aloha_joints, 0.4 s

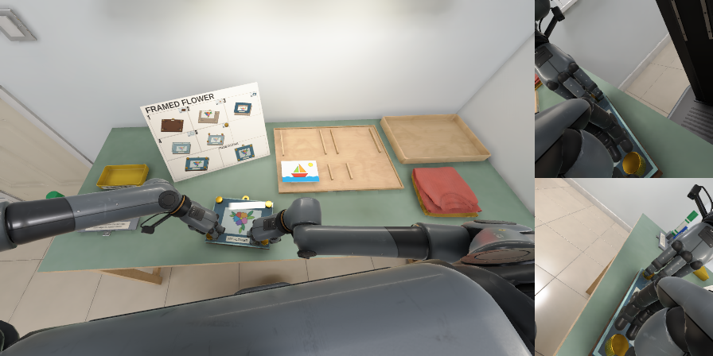R joints 15 55 -71 128 32 -42 -5, 305 -31 807, 2 0 -100, 18 98 0, 28, tips 17 23 124, 25 69 125, 6 67 124, -13 42 59. L joints 49 68 -86 118 100 -43 -71, 358 147 810, -1 2 -100, 39 92 2, 24, tips 17 -27 123, 25 -68 124, 6 -67 123, -13 -42 57. Torso joints 729. Base. Head -9 57. Camera 120 -11 1470, 54 -8 -84, -16 -99 0
[0.857, 1.195, -1.497, 2.055, 1.751, -0.749, -1.232, 0.25, 0.017, -0.027, 0.123, 0.025, -0.068, 0.124, 0.006, -0.067, 0.123, -0.013, -0.042, 0.057, 0.257, 0.951, -1.244, 2.240, 0.551, -0.736, -0.081, 0.29, 0.017, 0.023, 0.124, 0.025, 0.069, 0.125, 0.006, 0.067, 0.124, -0.013, 0.042, 0.059, 0.729, 0.000, 0.000, 0.000, -0.156, 0.996]

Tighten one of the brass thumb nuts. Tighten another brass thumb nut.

[0.613, 1.328, -1.465, 2.212, 1.036, -0.400, -0.278, 0.28, 0.017, -0.024, 0.123, 0.025, -0.068, 0.124, 0.006, -0.067, 0.123, -0.013, -0.042, 0.059, 0.717, 0.943, -1.445, 2.138, 1.329, -0.792, -0.880, 0.32, 0.017, 0.023, 0.123, 0.025, 0.070, 0.125, 0.006, 0.071, 0.124, -0.013, 0.040, 0.066, 0.729, 0.000, 0.000, 0.000, -0.156, 0.996]
